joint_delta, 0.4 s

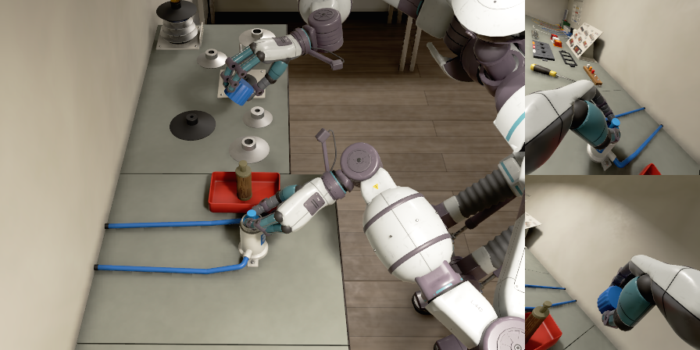R joints 138 62 -95 137 -162 59 -99, 720 -115 232, 69 16 -71, 66 25 71, 48, tips 21 23 153, 29 92 154, 6 92 155. L joints 90 53 -52 134 19 -92 137, 747 183 114, 69 -44 -58, -54 -84 1, 6, tips 22 -40 153, 24 -76 154, 9 -55 79. Torso joints 292. Camera 898 1057 1114, -13 -70 -70, -98 20 -1

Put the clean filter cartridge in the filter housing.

R500500500500500500500485t503531492i500480496m500490497 L500500500500502499500517t499510501i498489501m500501512
